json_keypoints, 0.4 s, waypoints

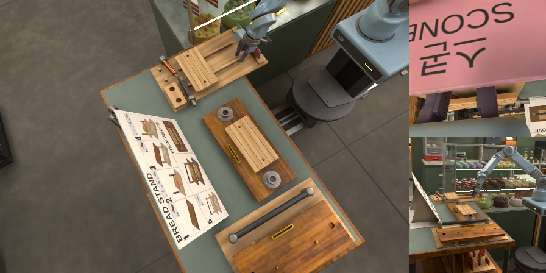R 654 -164 24, 34 0 -94, 0 100 0, 26. Base. Camera 1064 328 853, -11 -30 -95, -87 49 -5
{"arm": {"points": [612.8, -163.3, 136.6, 654.2, -186.5, 24.0, 654.1, -140.7, 23.9]}, "base": [0.0, 0.0, 0.000]}

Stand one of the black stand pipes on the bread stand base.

{"arm": {"points": [615.7, -159.1, 180.3, 654.4, -184.0, 67.2, 656.0, -138.3, 66.9]}, "base": [-0.1, 0.0, 0.000]}
